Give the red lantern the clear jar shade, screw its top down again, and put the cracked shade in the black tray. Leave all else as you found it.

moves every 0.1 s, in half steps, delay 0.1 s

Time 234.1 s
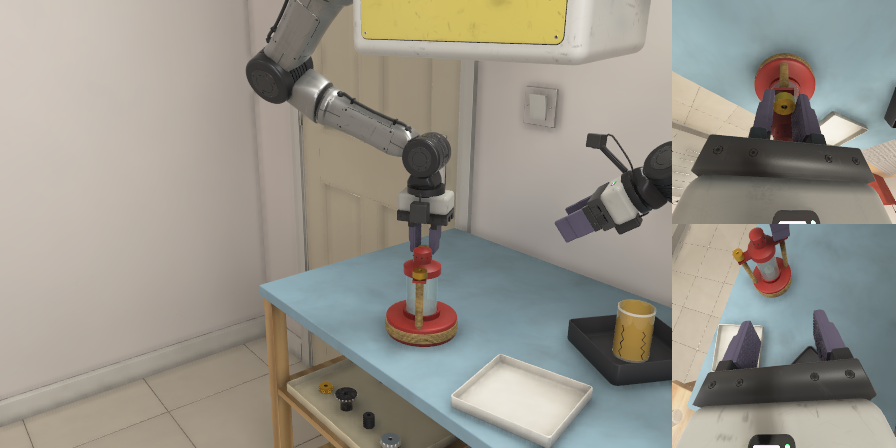C520 R591594501430557542551500586066e645559403 L537617535500600500586500450025e471535565

L500498500500604500500
L500498500500584500500
L500498500500554500500
L499498502500526500500
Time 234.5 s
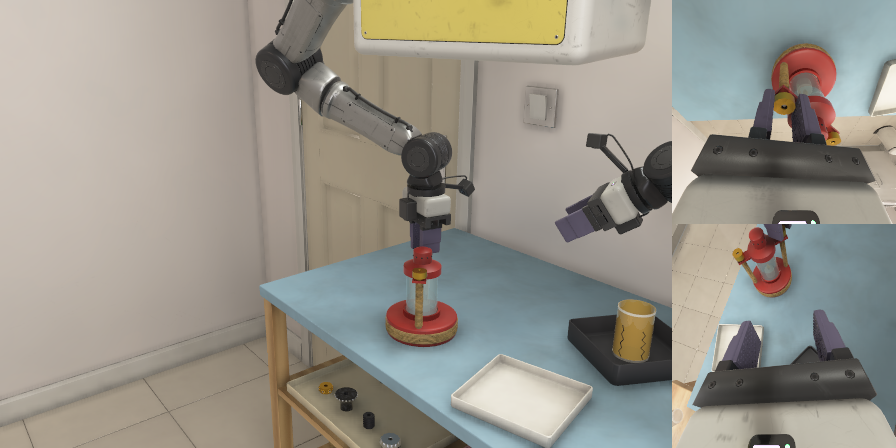C520 R591594501430558542551500586066e645559403 L537617535500600500531500405025e475531570

hold
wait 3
L500498500500500500510
hold
hold
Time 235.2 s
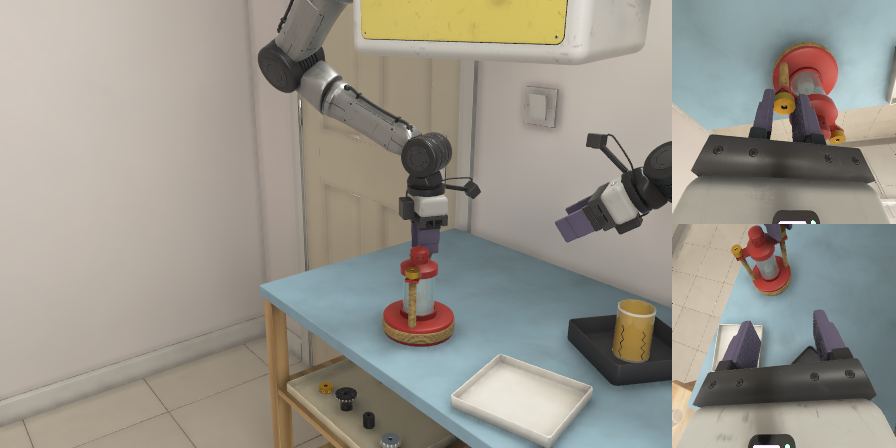C520 R591594501430558542551500586066e645559403 L537617535500600500520500402025e476531570

hold
hold
hold
L500488500
L500462500
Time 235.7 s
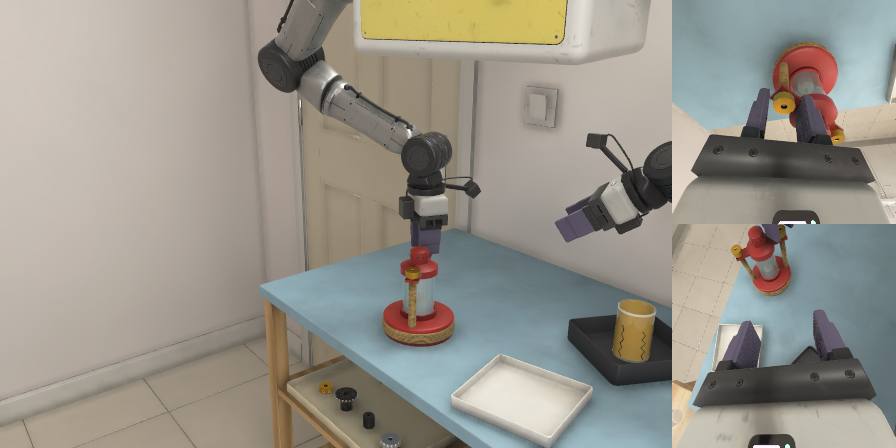C520 R591594501430558542551500586066e645559403 L537617535500600500520500402035e476531570

L497436508500498500500
L490420516500494500500
L479426535500486500500
L467446559500476500500
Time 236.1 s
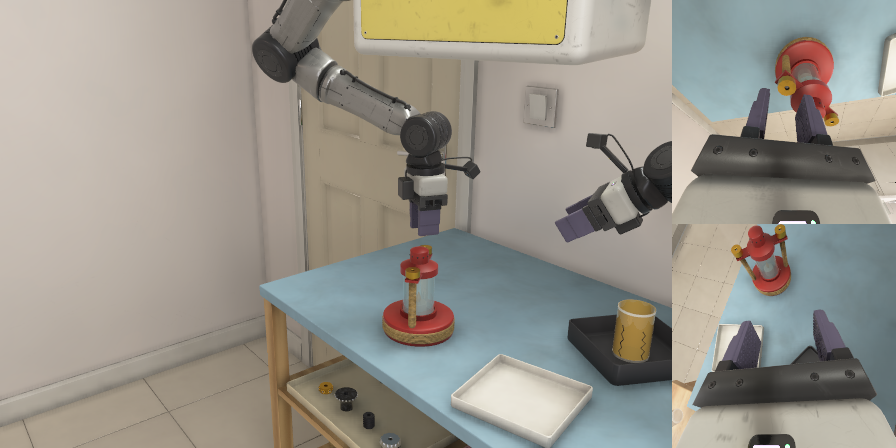C520 R591594501430557542551500586066e645559403 L536606536500600500522500402035e472525573

L458468579500468500500
L456478586500466500500
L454482586500466500500
L456482584500466500500
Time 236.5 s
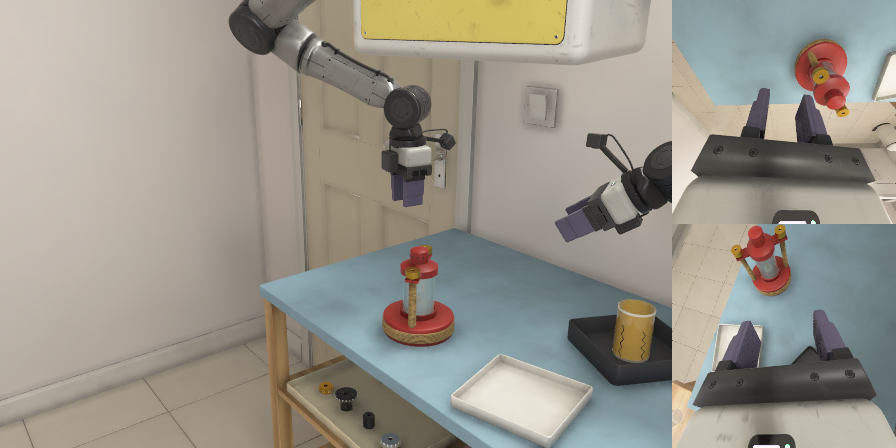C520 R591594501430557542551500586066e645559403 L529597550500600500541500409035e461511573

L458484581500466500500
L463484572500470500500
L472488552500478500500
L487494525
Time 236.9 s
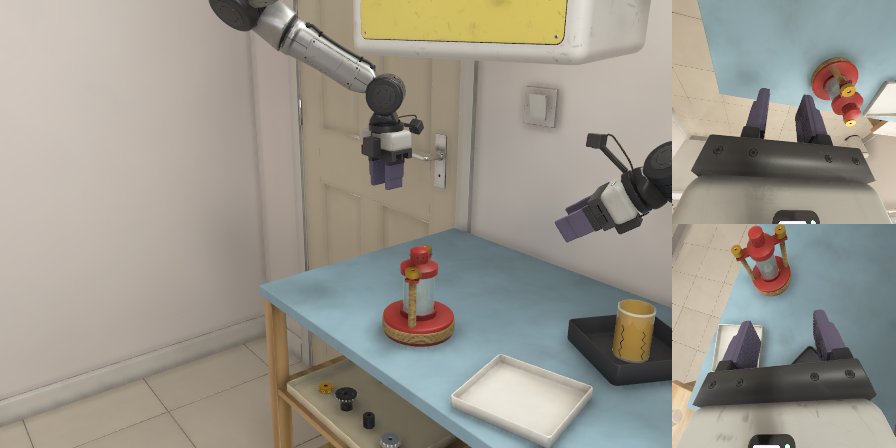C520 R591594502430557542551500586066e645559403 L520594567500600500561500421035e454500571

hold
hold
hold
hold
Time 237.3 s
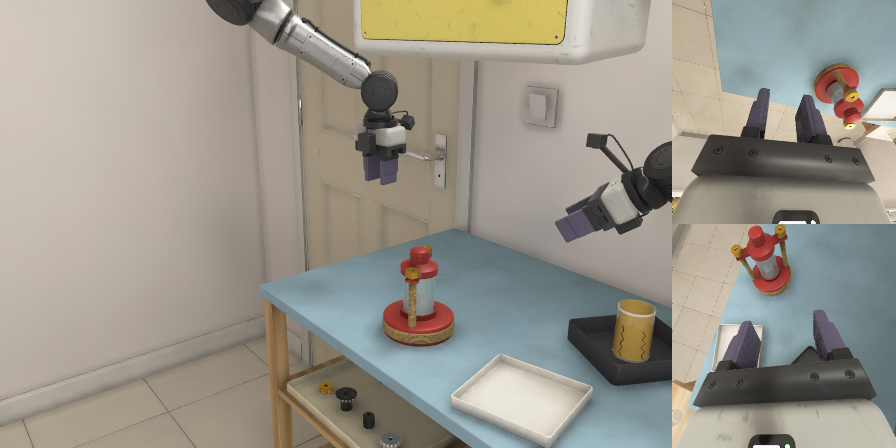C520 R591594501430558542551500586066e645559403 L519593570500600500565500424035e452499571

hold
hold
hold
hold
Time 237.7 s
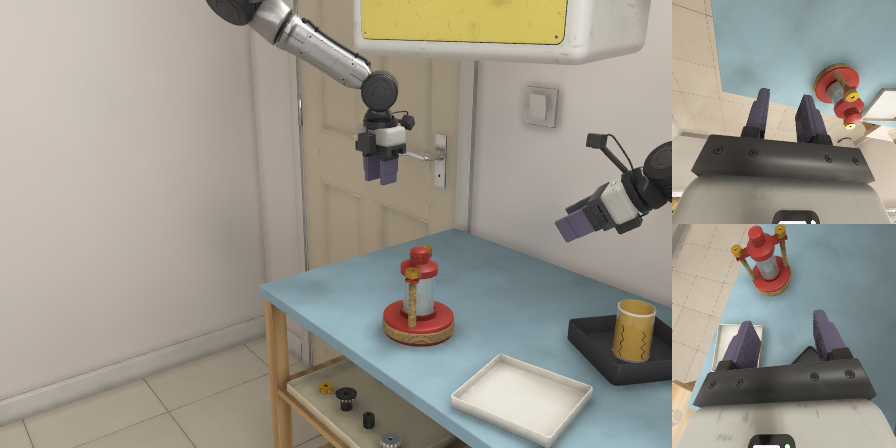C520 R591594501430558542551500586066e645559403 L519593570500600500565500424035e453499571

hold
hold
hold
hold
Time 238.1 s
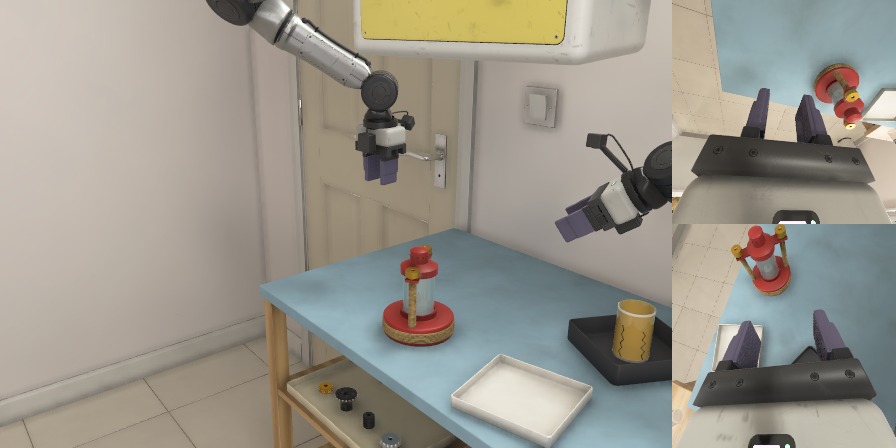C520 R591594501430558542551500586066e645559403 L519593570500600500565500424035e453499571

done
